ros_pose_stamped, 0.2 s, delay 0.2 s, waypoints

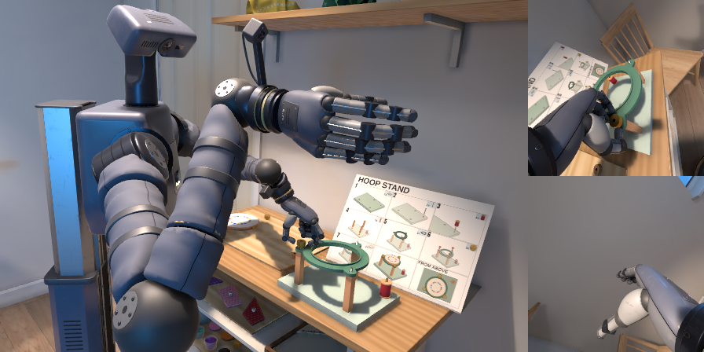R 428 -471 555, 99 -14 0, -13 -99 -7, 96, tips 15 -12 123, 21 106 124, 4 106 125, -13 107 122, -28 104 102. L 450 50 134, 0 -1 -100, -95 33 -1, 19, tips 17 -23 107, 17 -71 108, 6 -43 74, -10 -40 66, -22 -39 60. Base. Camera 227 -932 600, 11 96 -26, 99 -10 4
right_pose: {position: {x: 0.4278, y: -0.4706, z: 0.5549}, orientation: {x: 0.703, y: -0.072, z: 0.707, w: 0.024}}
right_gripper: {position: 0.0960}
right_thumb: {thumb_x: 0.0149, thumb_y: -0.0120, thumb_z: 0.1231}
right_index: {index_x: 0.0211, index_y: 0.1057, index_z: 0.1242}
right_middle: {middle_x: 0.0039, middle_y: 0.1064, middle_z: 0.1253}
right_ring: {ring_x: -0.0125, ring_y: 0.1067, ring_z: 0.1216}
right_little: {little_x: -0.0282, little_y: 0.1044, little_z: 0.1022}
left_pose: {position: {x: 0.4497, y: 0.0500, z: 0.1344}, orientation: {x: 0.580, y: -0.814, z: 0.004, w: 0.000}}
left_gripper: {position: 0.0188}
left_thumb: {thumb_x: 0.0167, thumb_y: -0.0234, thumb_z: 0.1068}
left_index: {index_x: 0.0168, index_y: -0.0710, index_z: 0.1078}
left_middle: {middle_x: 0.0064, middle_y: -0.0433, middle_z: 0.0743}
left_ring: {ring_x: -0.0100, ring_y: -0.0405, ring_z: 0.0661}
left_little: {little_x: -0.0215, little_y: -0.0389, little_z: 0.0596}
base: {forward: 0.0000, left: 0.0000, turn_left: 0.000}

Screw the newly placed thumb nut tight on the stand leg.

right_pose: {position: {x: 0.4277, y: -0.4690, z: 0.5551}, orientation: {x: 0.703, y: -0.071, z: 0.707, w: 0.024}}
left_pose: {position: {x: 0.4488, y: 0.0497, z: 0.1327}, orientation: {x: 0.584, y: -0.812, z: 0.001, w: -0.001}}
left_gripper: {position: 0.0198}
left_thumb: {thumb_x: 0.0164, thumb_y: -0.0226, thumb_z: 0.1062}
left_index: {index_x: 0.0168, index_y: -0.0713, index_z: 0.1082}
left_middle: {middle_x: 0.0064, middle_y: -0.0430, middle_z: 0.0741}
left_little: {little_x: -0.0208, little_y: -0.0391, little_z: 0.0593}
base: {forward: 0.0001, left: 0.0000, turn_left: 0.000}
